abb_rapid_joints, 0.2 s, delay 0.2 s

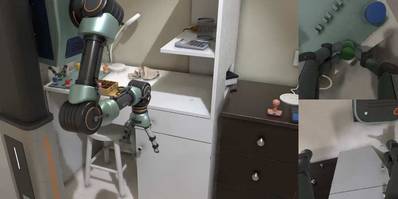R joints -40 9 128 7 -88 -85, 204 -259 762, 0 0 -100, 0 100 0, 126, tips 0 -75 146, 12 74 147, -12 74 147. L joints 30 37 48 31 -85 -57, 507 570 806, 0 0 -100, -84 55 0, 19, tips 0 19 145, 12 -16 146, -12 -18 146. Torso joints 749. Base. Camera -643 -900 1462, 74 52 -43, 57 -82 -2
T_ROB_R: MoveAbsJ [-39.9,8.7,128.4,6.7,-88.2,-84.6], vmax, fine, tool0;
T_ROB_R: g_MoveTo 126.1;
T_ROB_R: Set_thumb [0.0,-74.9,145.6];
T_ROB_R: Set_index [11.5,73.6,146.7];
T_ROB_R: Set_middle [-11.5,73.6,146.7];
T_ROB_L: MoveAbsJ [30.4,36.8,48.2,31.3,-85.2,-56.7], vmax, fine, tool0;
T_ROB_L: g_MoveTo 18.8;
T_ROB_L: Set_thumb [0.0,18.6,145.1];
T_ROB_L: Set_index [11.5,-16.3,146.1];
T_ROB_L: Set_middle [-11.5,-18.4,146.4];
Set_torso [749.4];
Set_base [0.0,0.0,0.0];

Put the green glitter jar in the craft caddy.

T_ROB_L: MoveAbsJ [30.2,37.0,49.0,31.5,-85.8,-56.1], vmax, fine, tool0;
T_ROB_L: g_MoveTo 3.1;
T_ROB_L: Set_thumb [0.0,11.2,143.0];
T_ROB_L: Set_index [11.5,-11.3,145.1];
T_ROB_L: Set_middle [-11.5,-11.8,144.7];
Set_base [0.1,0.1,0.0];
